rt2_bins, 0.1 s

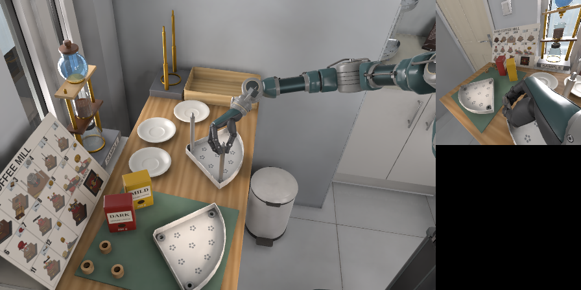R 580 -254 162, -9 73 -68, 99 13 1, 7, tips 13 35 122, 22 55 126, 4 60 126, -13 49 122, -27 52 109. Base. Camera 603 606 993, -1 -73 -69, -100 -4 5

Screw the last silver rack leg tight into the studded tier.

0 128 128 128 128 128 123 255 129 128 128 128 128 128 128 127 128 128 128 128 128 128 128 128 128 128
